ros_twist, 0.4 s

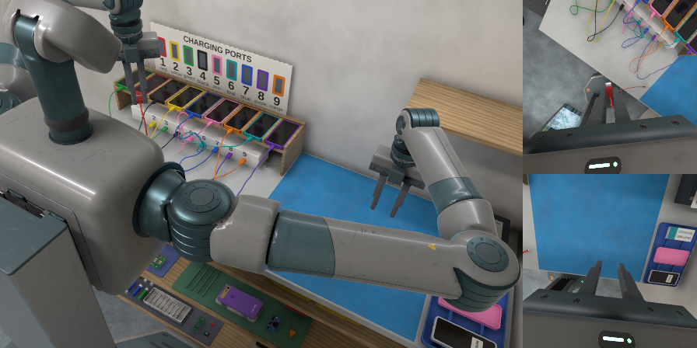R 499 -492 1098, 0 0 -100, -1 -100 0, 39. L 384 169 1247, 0 -1 -100, 70 -71 1, 15. Base. Camera -280 -501 1839, 66 31 -68, 47 -88 6

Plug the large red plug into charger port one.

right_twist: {linear: {x: 0.000, y: 0.001, z: 0.000}, angular: {x: 0.00, y: 0.00, z: 0.00}}
right_gripper: {position: 0.039}
left_twist: {linear: {x: 0.044, y: 0.228, z: -0.050}, angular: {x: 0.00, y: 0.01, z: -0.12}}
left_gripper: {position: 0.008}
cmd_vel: {linear: {x: 0.000, y: 0.000}, angular: {z: 0.000}}
